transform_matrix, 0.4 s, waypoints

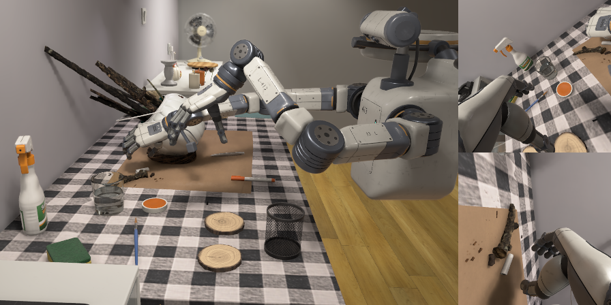R 727 -197 64, 36 -55 -76, 89 45 10, 57, tips 14 11 124, 21 83 125, 4 83 125, -12 83 122, -28 86 109. L 545 93 211, 0 0 -100, -100 0 0, 96, tips 15 12 123, 21 -106 124, 4 -106 125, -13 -107 122, -28 -104 102. Camera 539 1021 507, -7 -94 -33, -100 6 3
right matrix: -0.285 0.888 0.360 0.727 0.708 0.449 -0.545 -0.197 -0.646 0.100 -0.757 0.064; gripper: 0.057; thumb: 0.014 0.011 0.124; index: 0.021 0.083 0.125; middle: 0.004 0.083 0.125; ring: -0.012 0.083 0.122; little: -0.028 0.086 0.109
left matrix: 0.001 -1.000 -0.002 0.545 -1.000 -0.001 -0.001 0.093 0.001 0.002 -1.000 0.211; gripper: 0.096; thumb: 0.015 0.012 0.123; index: 0.021 -0.106 0.124; middle: 0.004 -0.106 0.125; ring: -0.013 -0.107 0.122; little: -0.028 -0.104 0.102

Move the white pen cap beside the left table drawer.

right matrix: -0.294 0.884 0.364 0.724 0.700 0.459 -0.548 -0.199 -0.651 0.093 -0.753 0.008; thumb: 0.015 0.011 0.124
